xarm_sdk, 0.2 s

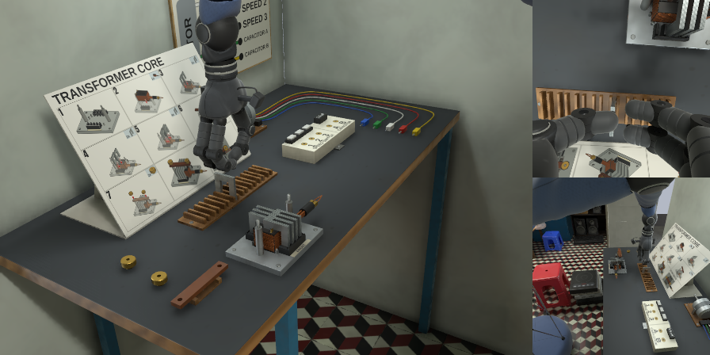R 526 -676 918, -1 1 -100, 84 55 0, 6, tips 0 -15 159, 15 13 161, -15 14 160. Camera 834 261 1390, -34 -82 -46, -92 40 -5
arm.set_servo_cartesian([526.4, -676.0, 918.4, 180.0, -0.6, 123.2])
arm.set_gripper_position(33)
arm.move_thumb(0.0, -14.9, 158.6)
arm.move_index(15.2, 13.4, 160.6)
arm.move_middle(-15.2, 13.6, 160.3)

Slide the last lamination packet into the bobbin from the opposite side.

arm.set_servo_cartesian([533.1, -703.1, 900.9, 179.7, -0.3, 123.2])
arm.set_gripper_position(32)
arm.move_thumb(0.0, -14.7, 158.5)
arm.move_index(15.2, 14.1, 160.5)
arm.move_middle(-15.2, 14.2, 160.3)
